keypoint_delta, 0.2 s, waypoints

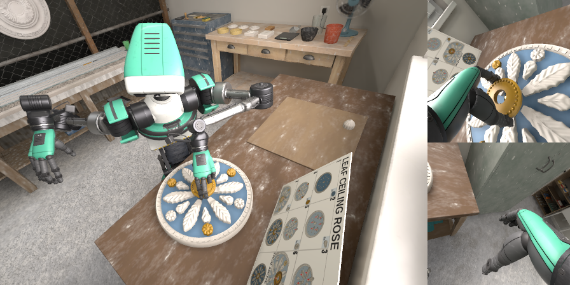R -566 466 436, 1 100 2, 10 2 -99, 96, tips 15 -12 123, 21 106 124, 4 107 126, -12 107 121, -28 104 102. L -104 604 423, 0 100 -2, -13 2 99, 88, tips 14 4 124, 24 -99 126, 6 -98 125, -10 -42 56, -22 -42 51. Base. Camera 1486, -7 68 73, 99 10 0

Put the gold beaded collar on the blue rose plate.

R500500500500499500500500500t500500500i500500500m500500500r500501500l500499500 L496503500501500486497500515t502468500i499512502m500515499r500500500l500500500 B500500500
